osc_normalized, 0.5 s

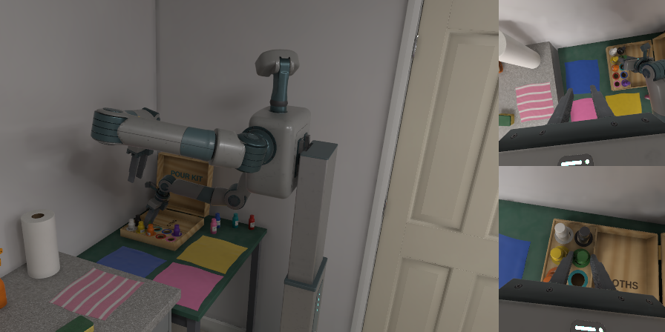R 728 -163 61, 43 1 -90, -1 -100 -1, 42. L 591 125 431, 26 0 -97, -1 -100 0, 42. Base. Camera -364 1467 1073, 31 -89 -34, -93 -35 6

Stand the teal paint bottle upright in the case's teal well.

[-0.077, -0.028, 0.328, -0.004, 0.003, -0.047, 0.34, 0.000, 0.000, 0.000, 0.000, 0.000, 0.000, 0.34, 0.000, 0.000, 0.000]
